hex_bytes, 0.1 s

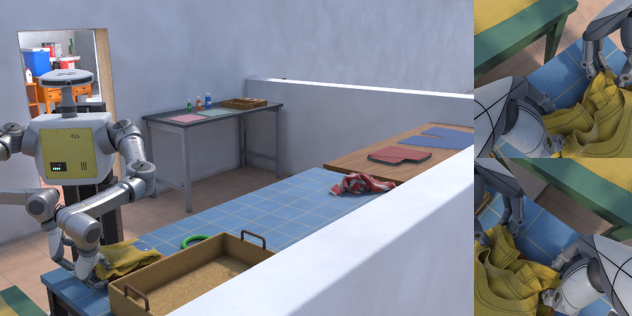R -533 748 1411, 66 63 42, -28 72 -64, 14, tips 17 39 133, 24 73 135, 6 66 135, -11 66 132. L -440 748 1317, 41 63 66, 65 -71 28, 19, tips 16 -35 133, 25 -69 135, 7 -71 135, -11 -66 131. Base. Camera 810, -1 28 96, 100 3 0

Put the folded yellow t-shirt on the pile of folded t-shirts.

8038267D7800800800D8380080080080F8087FA8008008008008008007FA7DC7D8800800800D0E800800800800800800800800800800800800800800800
